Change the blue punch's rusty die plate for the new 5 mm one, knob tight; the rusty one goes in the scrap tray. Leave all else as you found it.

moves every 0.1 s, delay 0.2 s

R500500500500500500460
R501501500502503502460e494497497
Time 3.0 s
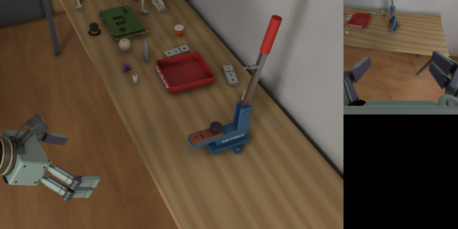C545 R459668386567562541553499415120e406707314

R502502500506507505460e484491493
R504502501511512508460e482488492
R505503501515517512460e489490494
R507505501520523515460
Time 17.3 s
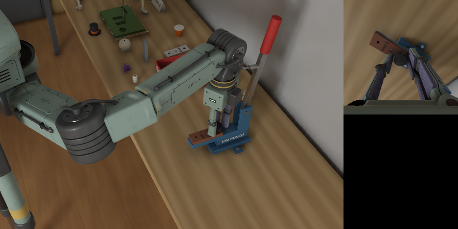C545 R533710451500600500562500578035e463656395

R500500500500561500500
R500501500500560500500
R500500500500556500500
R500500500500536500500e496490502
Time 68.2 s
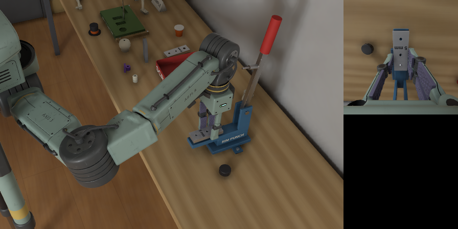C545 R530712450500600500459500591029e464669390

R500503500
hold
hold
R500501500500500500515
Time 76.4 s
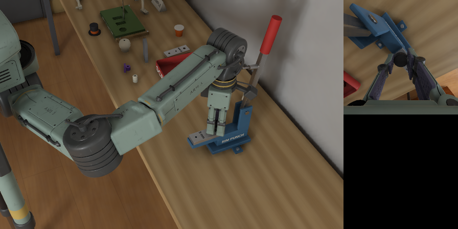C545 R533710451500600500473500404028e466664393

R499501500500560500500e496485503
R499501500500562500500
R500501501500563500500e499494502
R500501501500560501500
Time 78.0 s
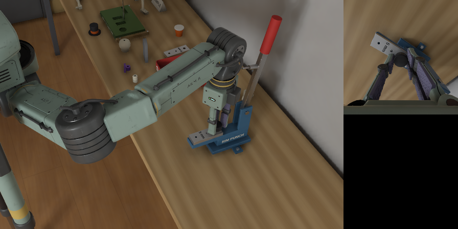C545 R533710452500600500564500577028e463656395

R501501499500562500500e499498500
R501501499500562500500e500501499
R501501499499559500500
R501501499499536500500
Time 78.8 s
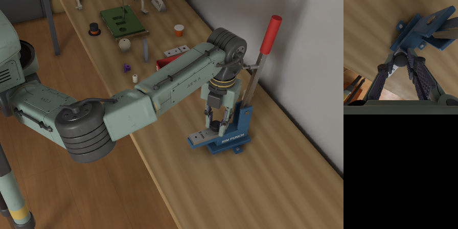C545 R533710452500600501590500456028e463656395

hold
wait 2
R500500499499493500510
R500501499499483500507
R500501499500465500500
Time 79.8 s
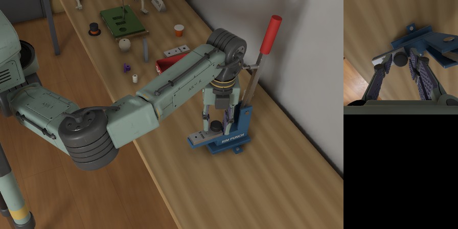C545 R533710451500600500599500512037e464660394

R500500500500439500500
R500500500500440500500e504511500
R501500500500440500500e502505500
R500500500500441500500e499495501
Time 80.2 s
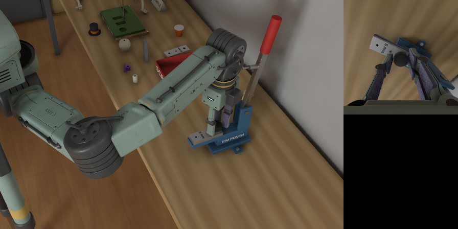C545 R533710451500600500553500585035e466666393

R500500500500440500500e500497501
R500500500500440500500
R500500500500440500500e500499500
R500501500500440500500e498495500
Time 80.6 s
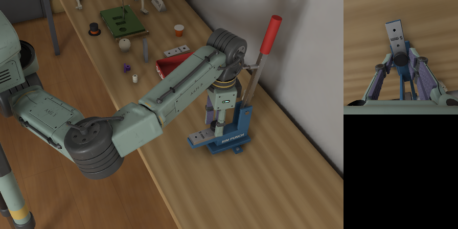C545 R533710451500600500469500595035e466666393

R500499500500439499500
R500500500500439500500e500500500
R500501500500440500500e498494500
R500499500500440500500
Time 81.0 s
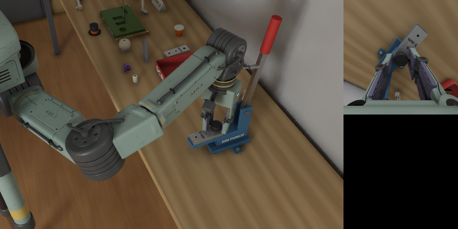C545 R533710451500600500407500537035e467667393

R500500500500439500500e502506500
R500500500500441500500e498495500
R500499500500439499500e499497500
R499500500500439500500e500503499
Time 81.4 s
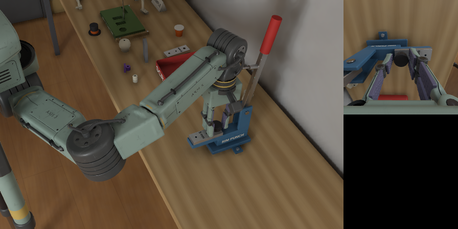C545 R533710451500600500412500452035e467668393

R500501500500444500500e499496500
R500500500500464500500
R500499500500487500500
Re499498500
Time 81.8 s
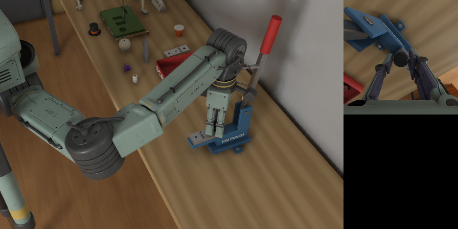C545 R533710451500600500476500403035e466666393

hold
hold
R500500500500502500487
R500500500500507500500
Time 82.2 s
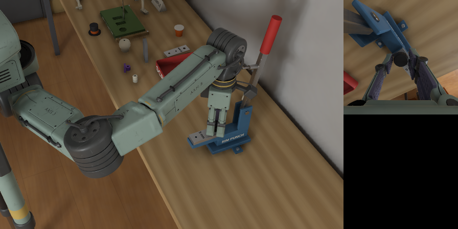C545 R533710451500600500481500402035e466665393

R500500500500527500500e497493500
R500500500500549500500
R500500500500559500500e496486502
R500500500500562500500
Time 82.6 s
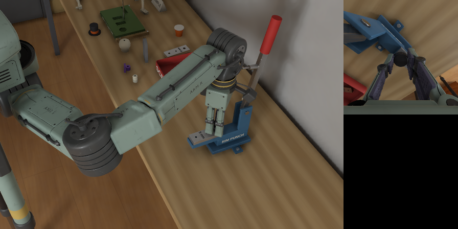C545 R533710451500600500456500410029e466664393

R500500500500562500490e495483503
R500500500500561500500
R500500500500561500500e499496501
R500500500500562500500
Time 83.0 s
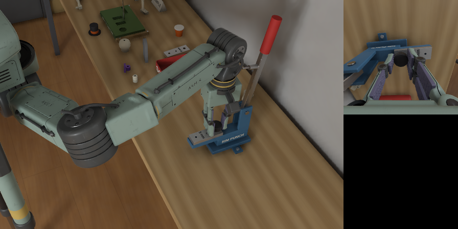C545 R533710451500600500402500479028e464658394

R500500501500561500500e501502500
R500500501500562500500
R501500501500560500500
R501500500500561500500e501501500
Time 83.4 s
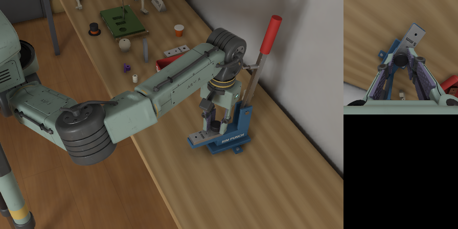C545 R533710451500600500423500564028e463657394

R501500500500562500500
R501500500500561500500e502504500
R501500500500563500500
R501500500500561500500e501502500
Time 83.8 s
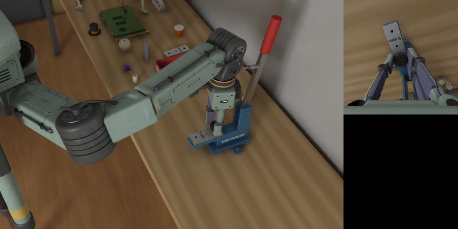C545 R533710451500600500501500600028e463656395

R501500500500561500500
R501500500500563500500
R501500500500562500500e501502500
R501500500500562500500
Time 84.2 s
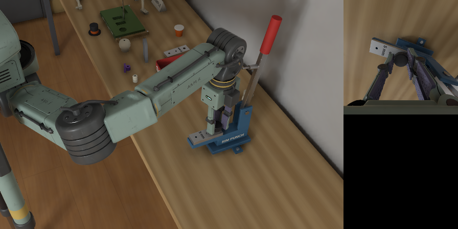C545 R533710451500600500579500562028e463657395

R501500500500562500500
R501500499500558500500
R501500499500538500500
R501500499500515500500e498493502
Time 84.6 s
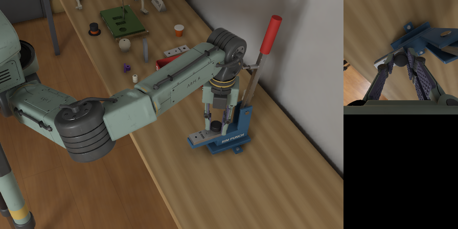C545 R533710452500600500597500478028e463655395

hold
hold
R500500499500493500510
R500500499500483500507
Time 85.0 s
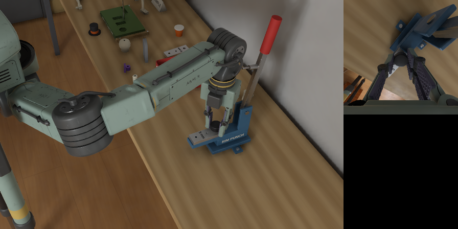C545 R533710452500600500590500456028e462652396

R500500499500465500500
R500500500500449500500e505514497
R500501501500441500500
R500500501500440500500e505514498
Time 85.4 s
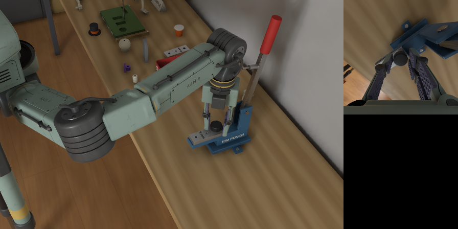C545 R533710451500600500600500490035e463655395

R500500500500440500500
R500500500500441500500e504514498
R500501500500439500500
R500500500500440500500e504511500
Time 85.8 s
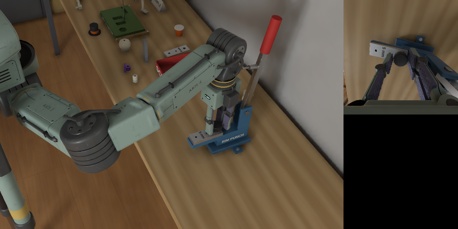C545 R533710451500600500571500570035e465662394

R500500500499439500500
R500500500500439499500e501502500
R500501500500440500500e498494500
R500500499500439500500
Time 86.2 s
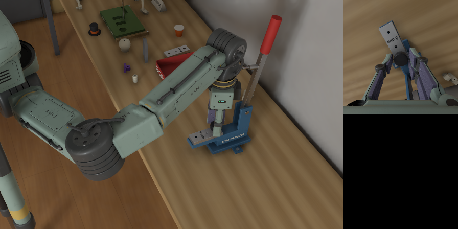C545 R533710451500600500491500600035e467667393

R500500500500440500500e502506500
R500500500500440500500e499496500
R500499500500440500500e499494501
R500500500500439500500
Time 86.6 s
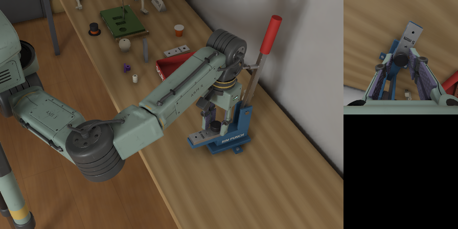C545 R533710451500600500417500556035e467668393

R500501500500440500500e500501500
R500500500500440500500e498495500
R500499500500440499500e500500500
R500500500500441500500e500500500
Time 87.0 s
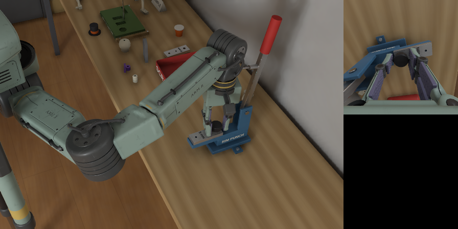C545 R533710451500600500404500471035e467668393

R500501500500440500500e499496500
R500500500500444500500
R500500500500465500500e501503500
R500500500500486500500
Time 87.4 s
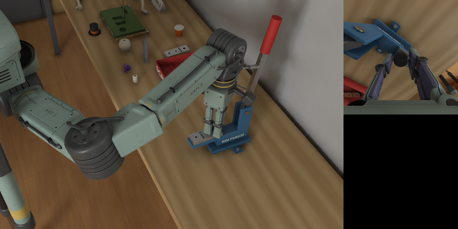C545 R533710451500600500460500408035e466666393

hold
hold
R500501500500503500487
R500501500500507500500
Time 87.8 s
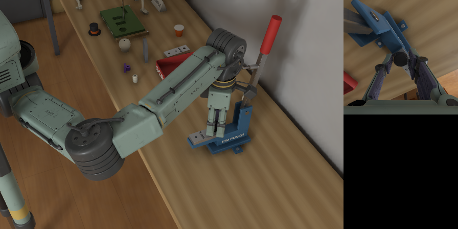C545 R533710451500600500481500402035e466667393

R500500500500525500500
R500500500500545500500e497489501
R500500500500554500500
R500500500500555500500e496487501
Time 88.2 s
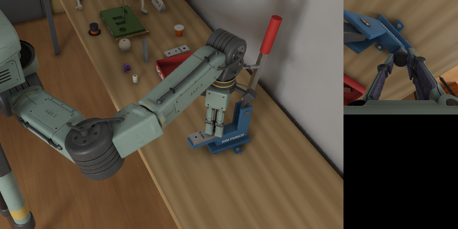C545 R533710451500600500457500410029e466667393

R500500500500556500490
R500500500500556500500e496486502
R500500500500557500500
R500500500500556500500e495483504
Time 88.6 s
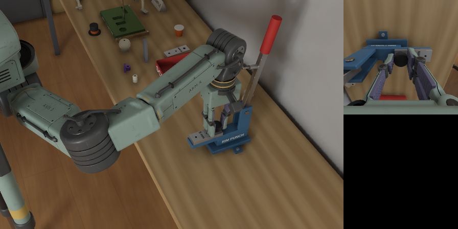C545 R533710451500600500405500470028e465662394

R500500500500556500500e499496501
R500500500500556500500
R500500500500556500500
R500500500500555500500e500501500
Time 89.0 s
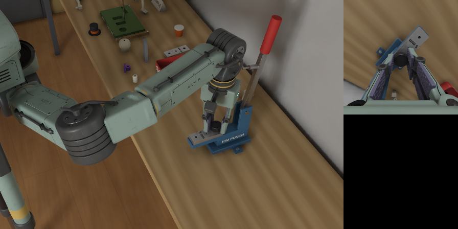C545 R533710451500600500413500550028e463657394

R500500500500555500500
R500500500500557500500e501502500
R500500500500556500500
R501500500500557500500
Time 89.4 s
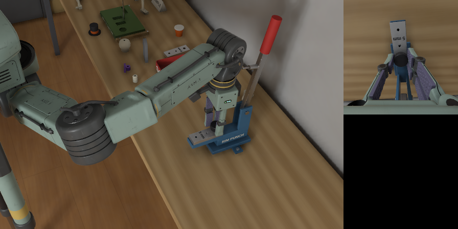C545 R533710451500600500477500597028e463657394

R501500500500556500500e501502500
R501500500500556500500
R501500500500557500500e500500500
R501500500500556500500e501503499
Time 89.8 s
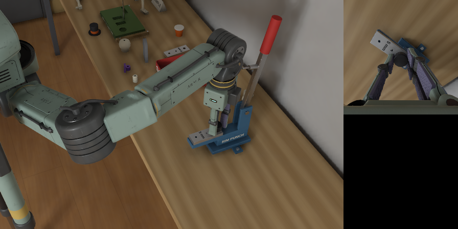C545 R533710451500600500556500583028e463656395

R501500500500556500500
R501500500500557500500e500500500
R501500500500555500500e500501500
R501500500500553500500
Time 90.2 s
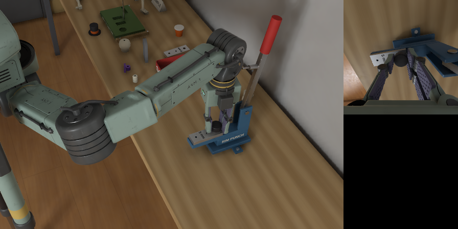C545 R533710451500600500599500515028e463656394

R501500500500534500500
R500500500500514500500
hold
hold
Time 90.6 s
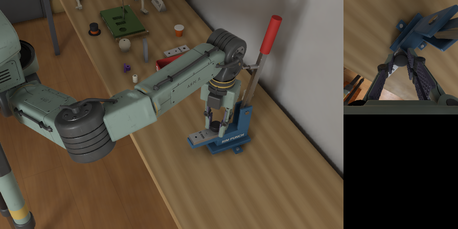C545 R533710452500600500590500456028e463656395

R500500500500493500510
R500500500500483500507
R500500500500465500500
R500500500500450500500e504512498
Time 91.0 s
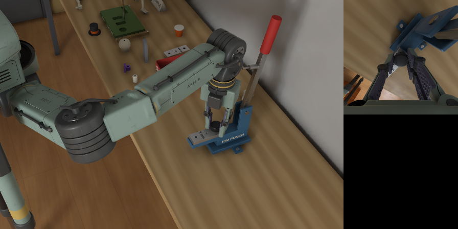C545 R533710451500600500592500462030e463656395

R500500500500441500500
R500500500500440500500e504513498
R500501500500439500500
R500500500500440500500e504512499
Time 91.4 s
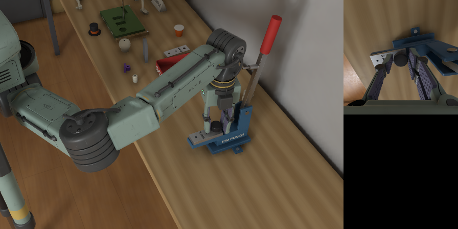C545 R533710451500600500595500532035e464661394

R500500500500441500500
R501500500500440500500e503509500
R500501500500440500500e500497501
R500500500499440500500e498495500
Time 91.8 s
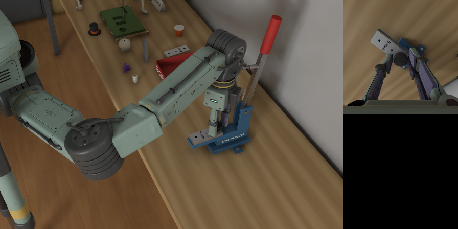C545 R533710451500600501535499594035e466667393

R500499500500440500500
R500500500500439500500e500503499
R500501500500440500500e498495500
R500499500500439500500e499498500
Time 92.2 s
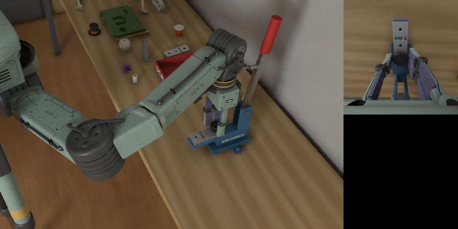C545 R533710451500600500450499587035e467668393

R500500500500441500500e502505500
R500500500500440500500e499497500
R500500500500439500500e499497500
R500500500500439500500e501504500
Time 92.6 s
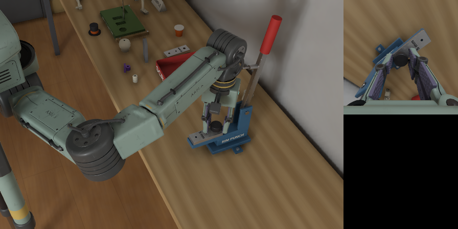C545 R533710451500600500402500517035e467668393

R500501500500439500500e499497500
R500500500500444500500e498497499
R500499500500464500500
R500500500500487500500
